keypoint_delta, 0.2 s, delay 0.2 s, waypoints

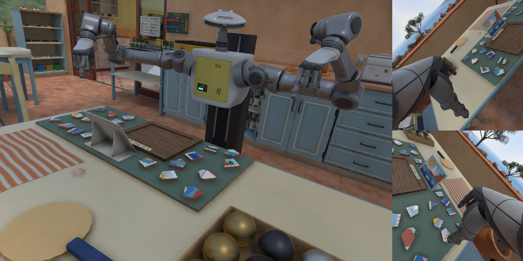R -469 217 1124, 1 100 0, -9 1 -100, 54, tips 11 2 134, 16 98 137, 7 47 80, -11 44 71. L 359 158 777, 0 100 0, 79 0 61, 68, tips 9 7 133, 17 -108 135, 6 -47 81, -11 -43 71. Base. Camera 444, 3 37 93, 100 -8 0

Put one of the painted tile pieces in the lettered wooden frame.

R519528449507500487488498508t502509500i500498498m500500500r500500500 L472523498499501475499500526t502491500i500510500m500500500r500500500 B500500500
